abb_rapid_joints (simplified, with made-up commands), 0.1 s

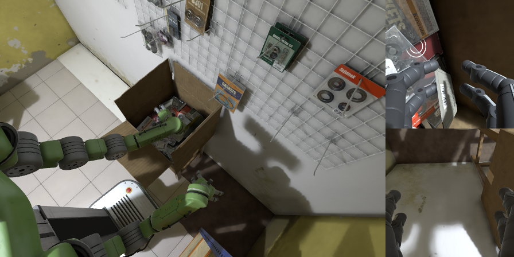R joints 11 -24 70 74 142 125 32, 522 -257 897, 34 4 -94, -10 99 0, 126, tips 18 -74 147, 18 74 147, -18 74 147, -18 -74 147. L joints -15 35 4 46 94 114 57, 614 247 781, 8 75 -66, 16 64 75, 30, tips 19 23 147, 18 -23 147, -18 -23 147, -18 23 147. Torso joints 674. Camera 369 -281 1913, 27 26 -93, 75 -66 3
T_ROB_R: MoveAbsJ [10.8,-24.1,69.8,74.2,142.0,124.8,31.6], v10, fine, tool0;
T_ROB_R: g_MoveTo 126.1;
T_ROB_R: Set_thumb [18.4,-73.8,146.7];
T_ROB_R: Set_index [18.4,73.7,146.7];
T_ROB_R: Set_middle [-18.4,73.7,146.7];
T_ROB_R: Set_ring [-18.4,-73.7,146.7];
T_ROB_L: MoveAbsJ [-15.1,35.0,3.5,46.2,94.2,114.1,57.2], v10, fine, tool0;
T_ROB_L: g_MoveTo 29.5;
T_ROB_L: Set_thumb [18.5,22.6,146.7];
T_ROB_L: Set_index [18.4,-22.9,146.7];
T_ROB_L: Set_middle [-18.4,-23.1,147.0];
T_ROB_L: Set_ring [-18.4,22.8,146.7];
Set_torso [673.6];

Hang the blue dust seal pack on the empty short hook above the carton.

T_ROB_L: MoveAbsJ [-15.4,33.0,3.7,48.9,94.0,113.4,63.2], v150, fine, tool0;
T_ROB_L: g_MoveTo 29.8;
T_ROB_L: Set_thumb [18.5,22.7,146.7];
T_ROB_L: Set_index [18.4,-23.7,146.5];
T_ROB_L: Set_ring [-18.4,22.7,146.7];
